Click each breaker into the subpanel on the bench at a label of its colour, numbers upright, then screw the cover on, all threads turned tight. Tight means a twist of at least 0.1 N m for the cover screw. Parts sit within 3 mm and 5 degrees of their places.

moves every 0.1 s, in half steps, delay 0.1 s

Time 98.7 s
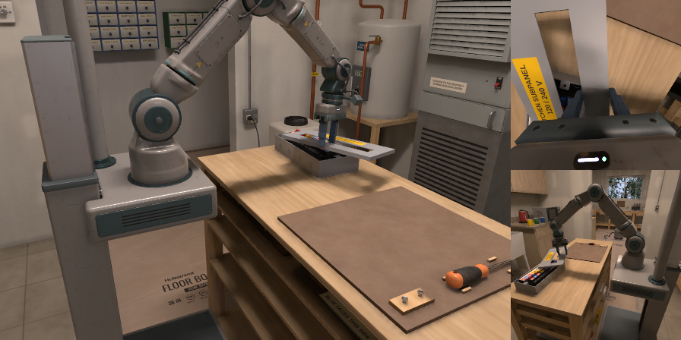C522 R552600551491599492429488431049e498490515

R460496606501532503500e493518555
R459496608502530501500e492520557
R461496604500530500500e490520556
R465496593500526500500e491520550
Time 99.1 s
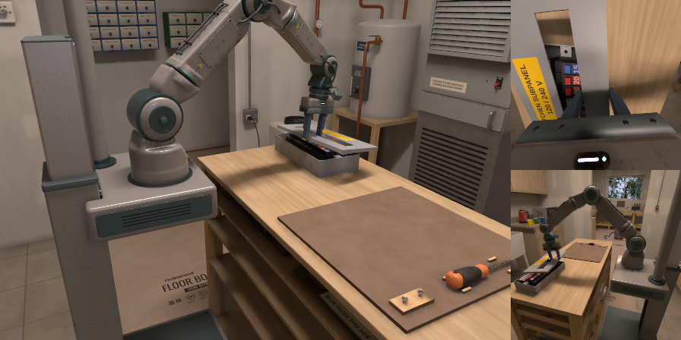C522 R545600570487599493416486447049e496493523

R472498576502520501500e494518540
R480504553503512499500e498516529
R489508533
R494506515
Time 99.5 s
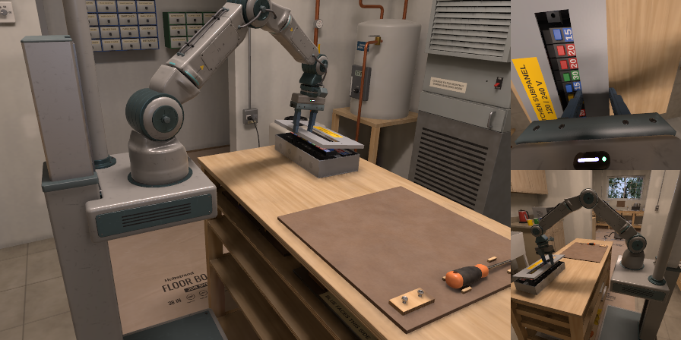C522 R539601584486599494410484459049e495498532

hold
R500496500
hold
R500498500
R500510500499502497500
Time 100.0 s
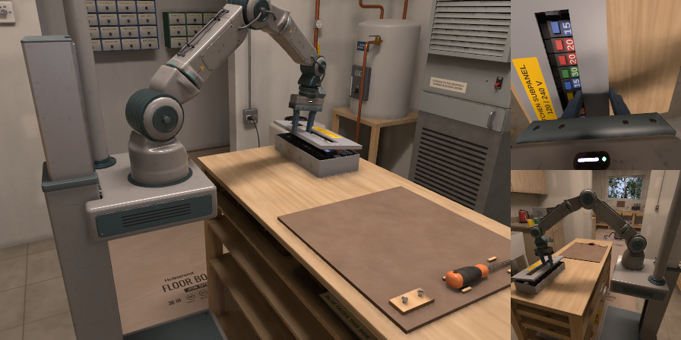C522 R538602585486599494410485458049e495498533

R500524500
R500528500
R500524500
R500514500
